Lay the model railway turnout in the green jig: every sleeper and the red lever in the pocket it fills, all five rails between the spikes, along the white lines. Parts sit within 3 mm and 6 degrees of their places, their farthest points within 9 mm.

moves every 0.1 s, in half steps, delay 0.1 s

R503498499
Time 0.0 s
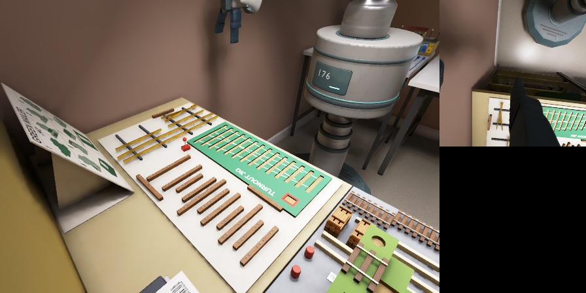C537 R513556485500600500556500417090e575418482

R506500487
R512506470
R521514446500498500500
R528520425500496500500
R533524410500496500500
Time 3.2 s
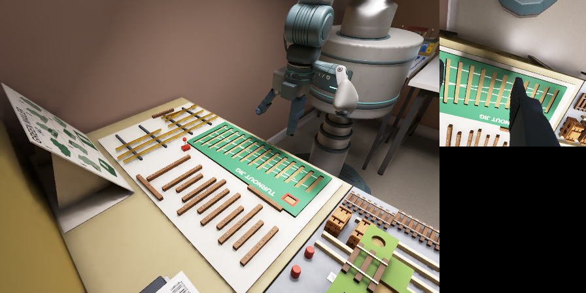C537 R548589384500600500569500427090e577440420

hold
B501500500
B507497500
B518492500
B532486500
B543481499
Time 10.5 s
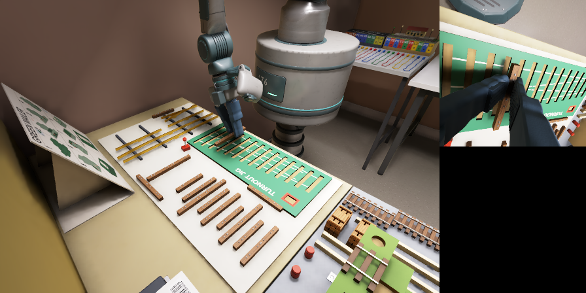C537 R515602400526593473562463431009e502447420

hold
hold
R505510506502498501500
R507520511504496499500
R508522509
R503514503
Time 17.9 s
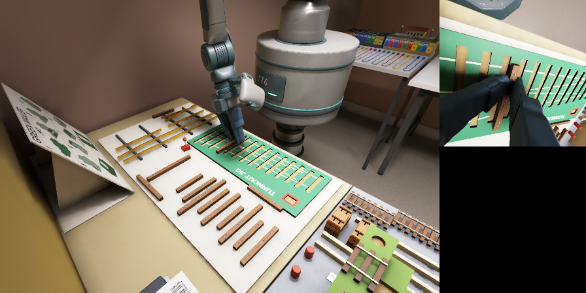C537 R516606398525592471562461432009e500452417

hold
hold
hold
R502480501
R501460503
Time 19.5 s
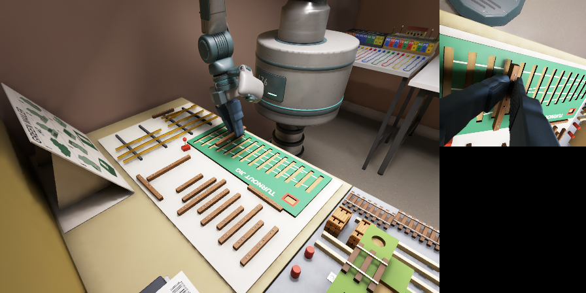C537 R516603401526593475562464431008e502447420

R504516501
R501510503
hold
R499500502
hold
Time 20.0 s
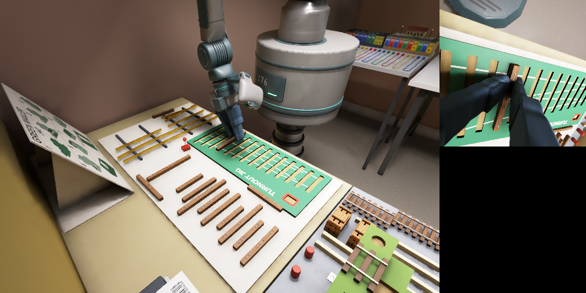C537 R516606402527593476563464431008e500451418

R500500500
hold
hold
R500498500
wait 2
R501498503500500500505
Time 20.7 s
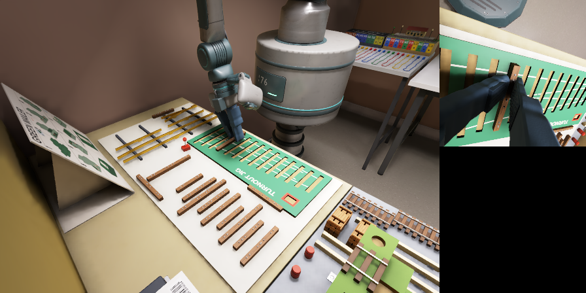C537 R516606401527593476563464431008e499451418

hold
hold
R502498501
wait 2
R502484501
R503470499
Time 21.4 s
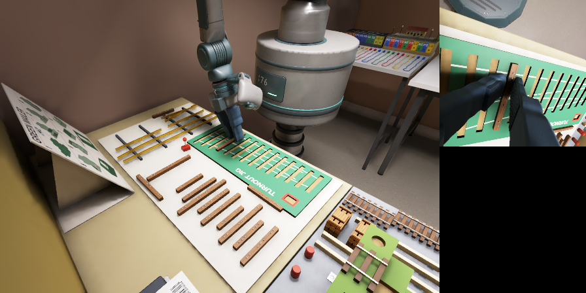C537 R516606401527593476563464431013e499451418

R505464483498500499500
R508468461
R511478432498500499500
R511488411497500501500
R512494401
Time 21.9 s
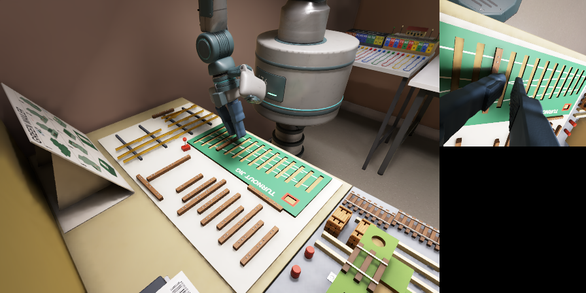C537 R517599393527593475562463431013e506445416

R512496401496500501500
R512496401
R512496401496500501500
R512496401496500501500
R512496403496500501500
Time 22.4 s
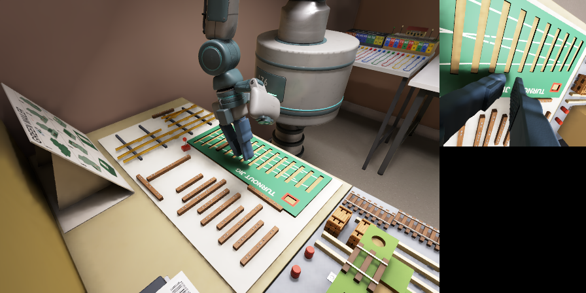C537 R519599367526593473563463432013e517447403

R512496403496500501500
R512496403495500503500
R511500411
R508504421496500501500
R505512443
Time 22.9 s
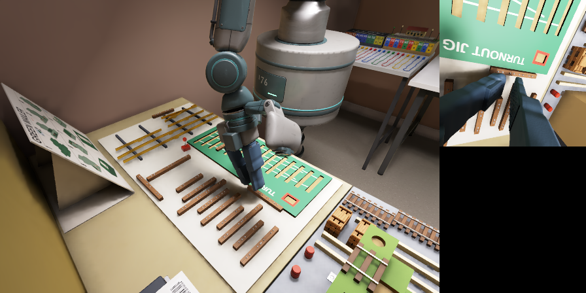C537 R522599342525593471563462433013e525452394

R503516465
R501510484
hold
hold
R501498504
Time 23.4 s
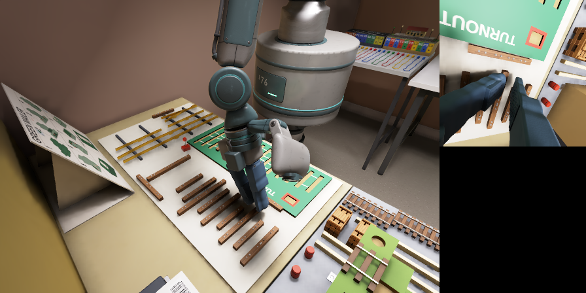C537 R523603333525592470563461433013e527457389

R501500503
R501510504502502501500
R501520504
R501526504
R499524502
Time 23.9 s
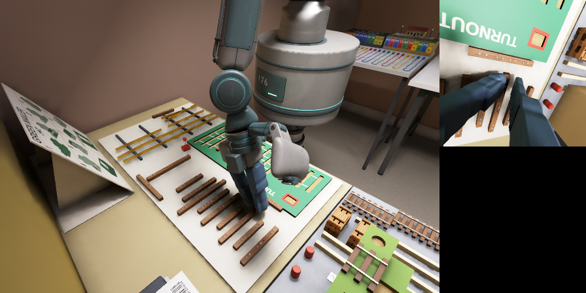C537 R523605333525592471563462432013e527459388

R499516502
R499506504
R501504503500500500500
hold
R502502501500500500497
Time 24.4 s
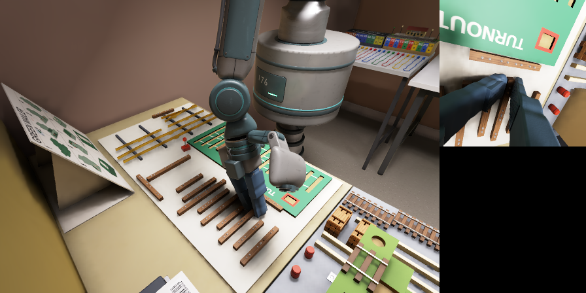C537 R523608333524593471563462432011e526462387

hold
hold
hold
hold
R501502503498500499497
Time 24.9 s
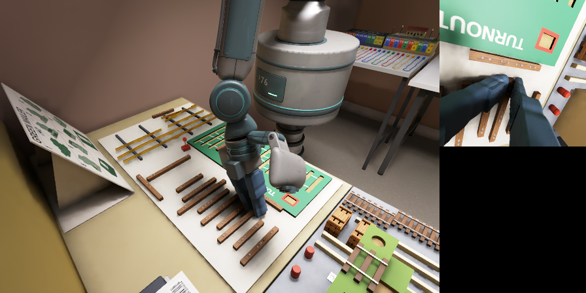C537 R523609333524593471563462432009e526462387

hold
hold
R501480503
R501460504
R498446520499500502500
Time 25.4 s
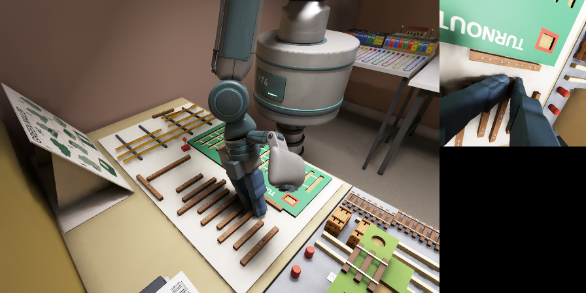C537 R523608333525592471563462432008e526461388

R496452545
R494468573
R490482598
R488494612503500499500
R487496613
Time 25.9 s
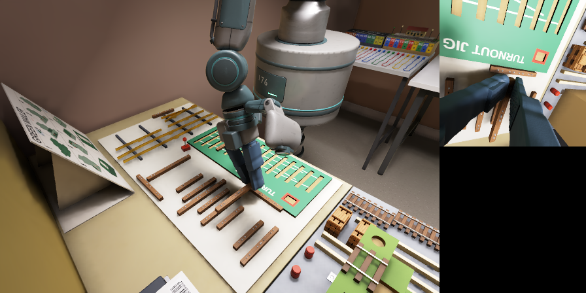C537 R522598347524592471563462432008e524450396

R489500614
R489500616
R489500616502500501500
R489500614
R489500614
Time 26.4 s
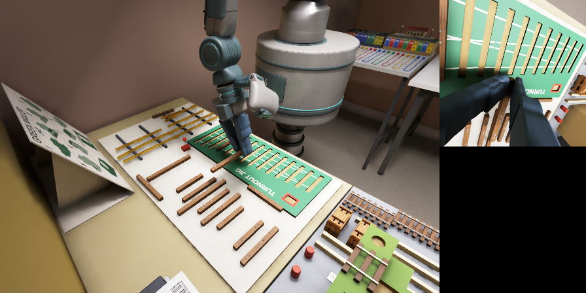C537 R518598376525593471563462432008e514445408

R487502613
R490504606504500501500
R491506594
R494512572
R495516549
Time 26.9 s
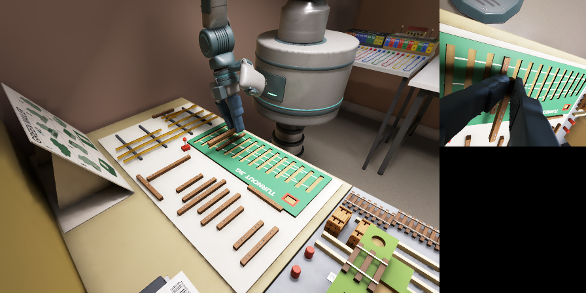C537 R516599403525593472563463432008e502444423

R500512525
R501504509
hold
hold
R504510501503500497500
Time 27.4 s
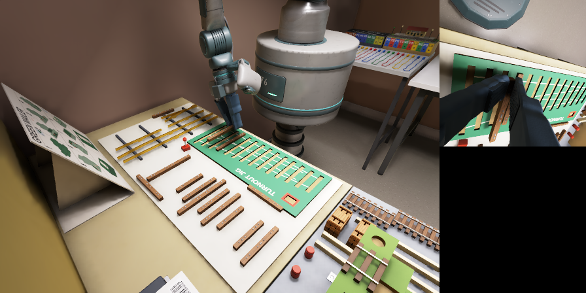C537 R515601410525593473563463432008e498446427

R506522500504500493500
R506524500
R504516501501498498500
R503508503
R501504503500500500500
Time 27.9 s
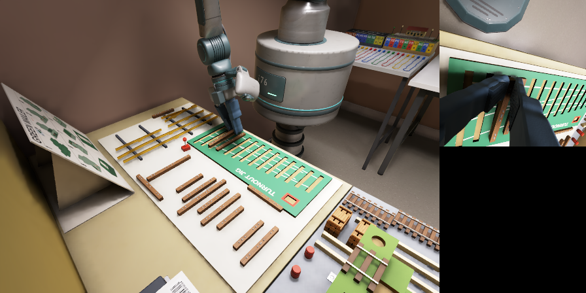C537 R516605410528593475562463431008e495450425

hold
R500500500
R500500500
R500500500
hold
R500498500
hold
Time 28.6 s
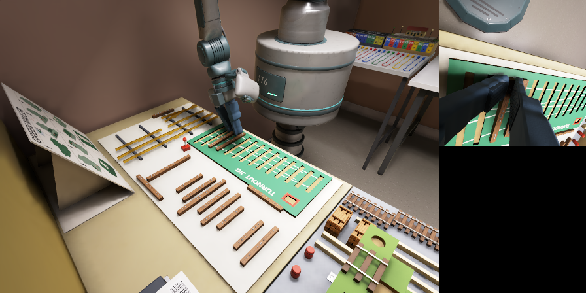C537 R515606410529593475562462431008e495451425

hold
R502498501500500500505
hold
hold
hold
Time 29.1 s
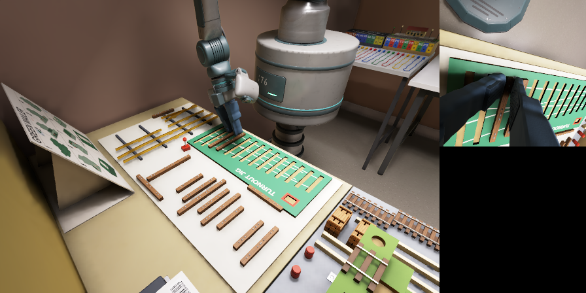C537 R515606410529593475562462431013e495451425

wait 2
R502486501
R500470500
R492458493
R481456481
R458466461497500501500
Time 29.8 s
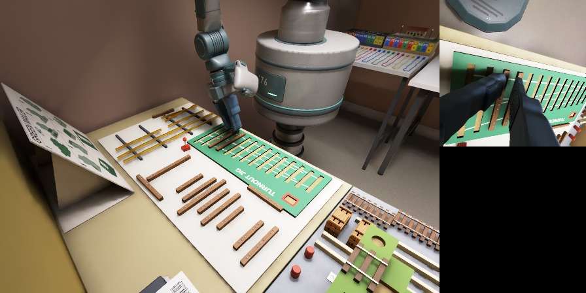C537 R514600408528593475562463431013e498446426

R440478445
R427488437497502501500
R426492435497502501500
R426496435495502503500
R426498435
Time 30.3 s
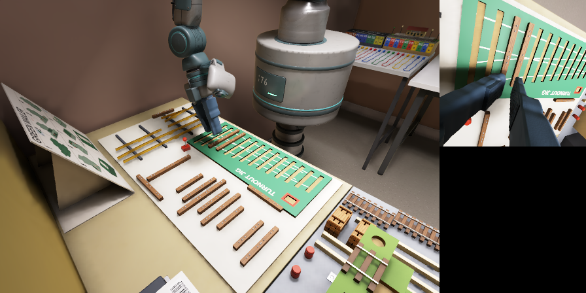C537 R497596393527592473562462431013e501444425

R426498435
R426498437497502503500
R433506441
R444516451495500503500
R462526467
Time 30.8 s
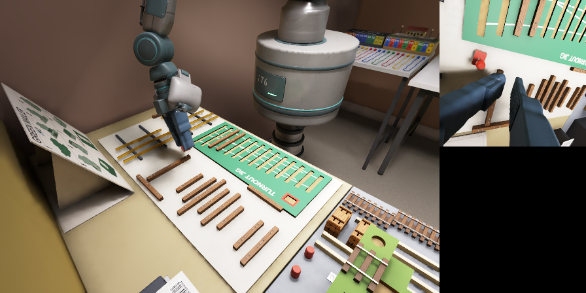C537 R478598377525592471562461432013e497452420

R478528483
R492516493
R499504497
R502498501499502502500
R502498501
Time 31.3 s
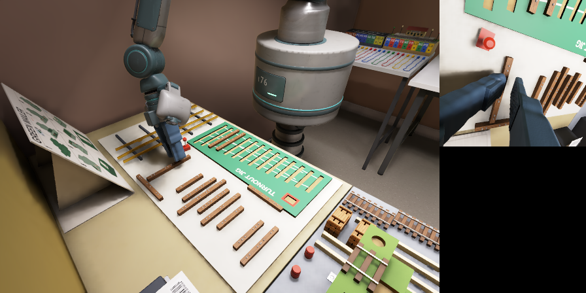C537 R474603373525592470562461432013e494459418

hold
R500500500
R500510500500498500500
R500520500502496501500
R500526500
R500524500
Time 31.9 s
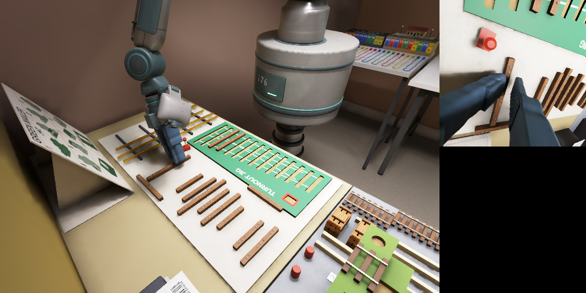C537 R473605373525592470563461432013e494461417

R501516503
R499506502
hold
R502504501
hold
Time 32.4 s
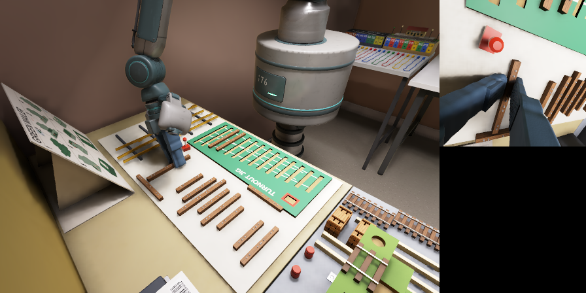C537 R473608373525592471563462432012e493464416

R502504501498500499497
hold
hold
hold
R502502501500500500497
hold
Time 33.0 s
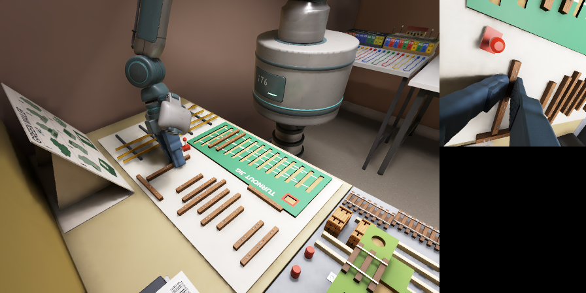C537 R473609373525592470563461433009e492464416

hold
R504480501
R504460501
R510444509
R522444524
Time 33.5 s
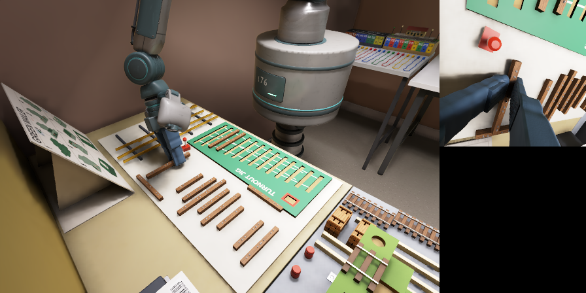C537 R473605373525592471563461433008e494461417

R542454547502500501500
R560470569
R571486581503500499500
R572496584
R575500582503498499500
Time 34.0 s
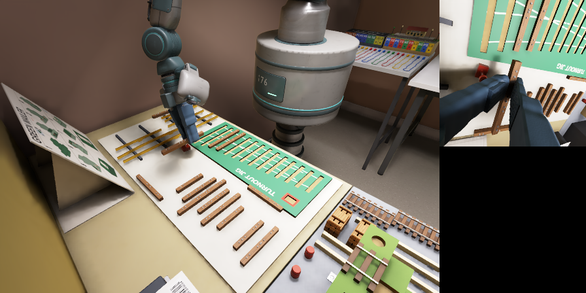C537 R485596386525593471563462432008e499447424

R573500582
R569506574504500499500
R559514567
R542524547
R526528529
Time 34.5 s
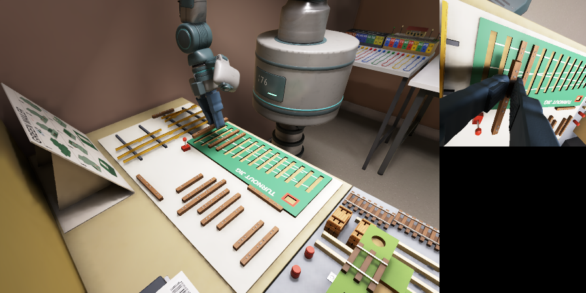C537 R502597406525593474563464431008e499443430

R515520513
R507506504
hold
hold
R504510499503498497500
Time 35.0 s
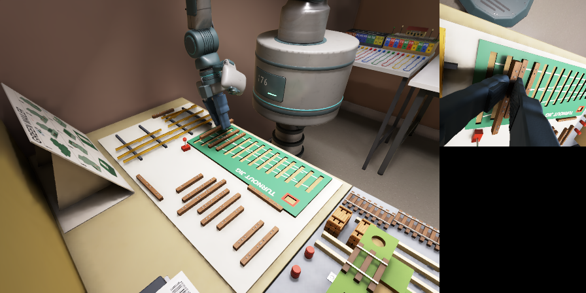C537 R505601410526593474563464431008e496446431

R506522500504498493500
R506524500502500494500
R502516501
R501508503
R499504502
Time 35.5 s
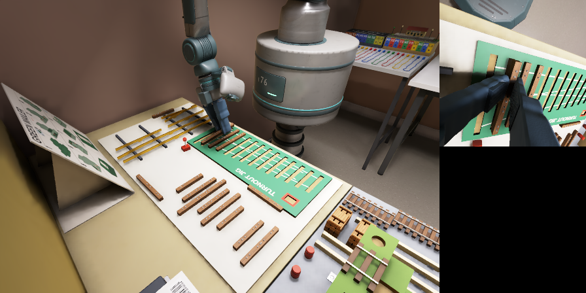C537 R506605410529593476562462431008e493451429

hold
R502500501
R503500499
R501500498
hold
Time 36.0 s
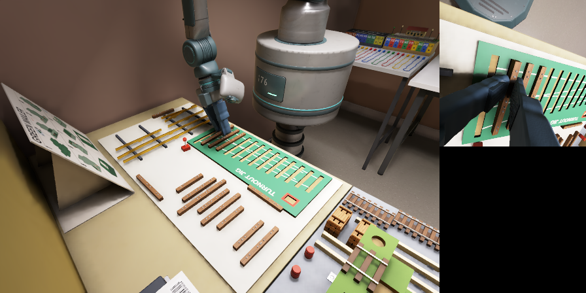C537 R506606410529593476562463431008e493451429

hold
R502498501500500500505
hold
hold
hold
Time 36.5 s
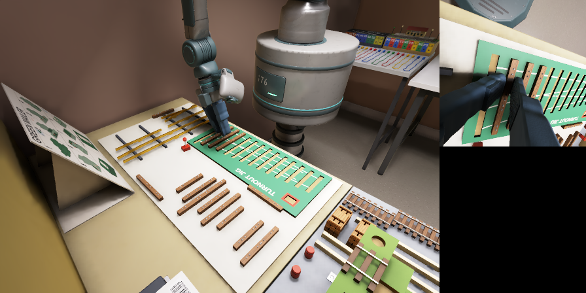C537 R506606409529593476562463431013e493452428

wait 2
R502484501
R501470498
R495464482
R491468462
R482478431
R476486411
